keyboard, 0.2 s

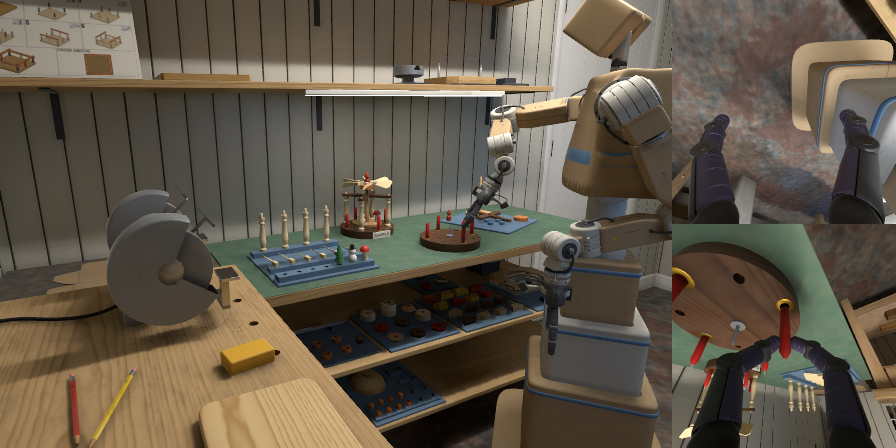R 444 386 1522, -49 87 9, -22 -2 -98, 7, tips 0 -11 145, 0 13 146. L 537 559 1040, 0 100 0, 39 0 92, 126, tips 0 75 146, 0 -74 147. Base. Camera 1263, 0 24 97, 100 1 0

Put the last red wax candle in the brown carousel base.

R> f3 x7 index 0 -1 0
